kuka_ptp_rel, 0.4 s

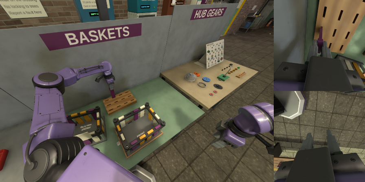R joints 142 57 42 125 84 91 131, 410 -233 1051, 0 0 -100, 97 -25 0, 38. L joints 115 62 47 73 -48 -87 -3, 547 499 962, 1 2 -100, -54 -84 -2, 13. Torso joints 792. Base. Camera 123 37 1510, 63 31 -71, 45 -90 0

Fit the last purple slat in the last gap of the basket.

R: PTP_REL {A1 -0.03, A2 -0.05, A3 0.02, A4 -0.04, A5 0.03, A6 0.00, A7 0.00}
L: PTP_REL {A1 10.76, A2 1.59, A3 -1.62, A4 5.97, A5 3.90, A6 -9.94, A7 7.88}
L: GRIP(0.0)
